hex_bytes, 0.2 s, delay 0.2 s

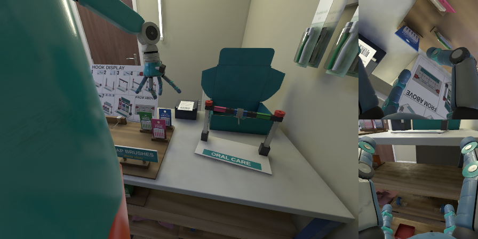R 223 409 -20, -7 -5 100, 68 73 9, 126, tips 0 -73 123, 72 0 123, 0 72 123, -72 0 123. L -91 190 537, 8 100 -6, -25 -4 -97, 35, tips 0 24 123, 96 0 109, 0 -24 123, -95 0 110. Base. Head 57 30. Camera 1224, 0 50 86, 100 0 0

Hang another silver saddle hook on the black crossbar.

80080080080080080000080080080080080080080080080080080080055A7EC8D98197C9868B92800800800800800800800800800800800800800800800800800
